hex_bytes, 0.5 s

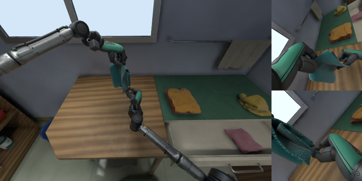R -49 436 451, -66 12 74, 75 0 66, 0, tips 15 38 125, 16 54 126, 6 45 63, -10 41 57, -22 41 51. L -77 292 470, 13 99 8, -86 15 -48, 2, tips 14 -42 123, 16 -60 126, 3 -59 126, -13 -53 122, -28 -53 109. Base. Head 0 41. Camera 1375, 0 70 71, 100 0 0

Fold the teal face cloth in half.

89E80E7AE8AF726791FFF8008008008008008008008008008058157F68008008007739307EB801805820FFF800800800800800800800800800800800800800800800800800800800800
